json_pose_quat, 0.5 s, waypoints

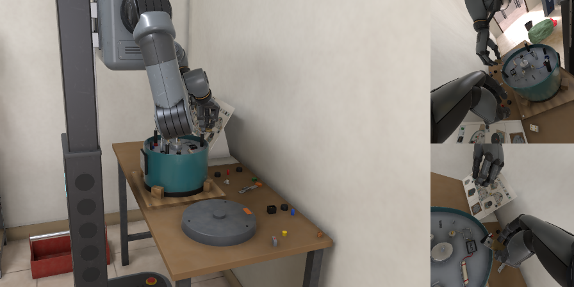R 337 25 253, 0 0 -100, 76 65 0, 17, tips 17 31 123, 25 64 125, 6 65 124, -14 42 56. L 331 250 274, 1 0 -100, -17 99 0, 17, tips 17 -30 123, 25 -64 124, 6 -63 124, -13 -40 66. Base. Camera -178 -1300 682, 37 87 -33, 93 -37 5
{"right": {"position": [0.337, 0.025, 0.253], "rotation": [0.002, 0.418, 0.908, 0.001], "gripper": 0.017, "thumb": [0.017, 0.031, 0.123], "index": [0.025, 0.064, 0.125], "middle": [0.006, 0.065, 0.124], "ring": [-0.014, 0.042, 0.056]}, "left": {"position": [0.331, 0.250, 0.274], "rotation": [0.003, -0.084, 0.996, 0.001], "gripper": 0.017, "thumb": [0.017, -0.030, 0.123], "index": [0.025, -0.064, 0.124], "middle": [0.006, -0.063, 0.124], "ring": [-0.013, -0.040, 0.066]}, "base": [0.000, 0.000, 0.000]}

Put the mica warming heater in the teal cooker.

{"right": {"position": [0.294, 0.076, 0.257], "rotation": [0.000, 0.248, 0.969, 0.002], "gripper": 0.003, "thumb": [0.020, 0.043, 0.120], "index": [0.024, 0.057, 0.123], "middle": [0.006, 0.059, 0.122], "ring": [-0.013, 0.043, 0.056]}, "left": {"position": [0.332, 0.250, 0.274]}, "base": [0.000, 0.000, 0.001]}
